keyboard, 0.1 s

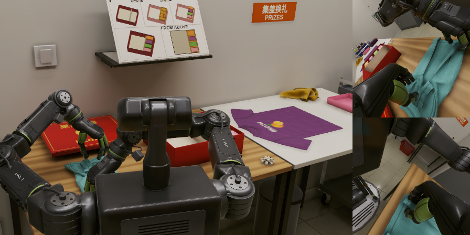R -193 704 1056, 6 100 2, -87 7 -49, 25, tips 15 27 124, 21 67 125, 4 67 125, -12 67 121, -28 69 109. L -266 663 1267, 0 100 -1, -100 0 -1, 28, tips 15 -25 124, 21 -69 125, 4 -69 125, -13 -69 121, -27 -72 110. Base. Camera 731, 1 37 93, 100 -4 0

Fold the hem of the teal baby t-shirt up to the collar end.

R> d5 w3 L> r3 s1 q2 z3 index 0 -1 0 ring 0 -1 0
